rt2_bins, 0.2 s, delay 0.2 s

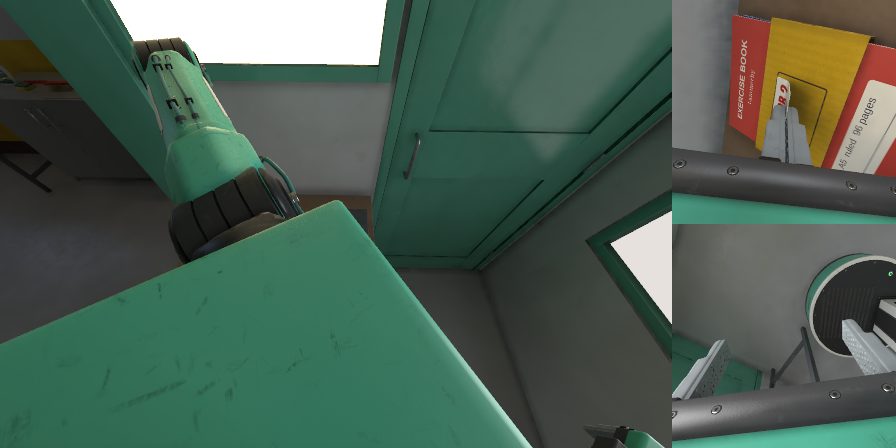R 430 -253 179, 0 0 -100, -98 -17 0, 110. L 89 747 48, 25 53 -81, -34 -73 -59, 0. Base. Head 60 54. Camera 89 65 781, 29 50 -81, 87 -50 0

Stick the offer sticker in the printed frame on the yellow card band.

0 128 128 128 128 128 128 0 128 129 128 128 128 128 255 128 128 128 128 128
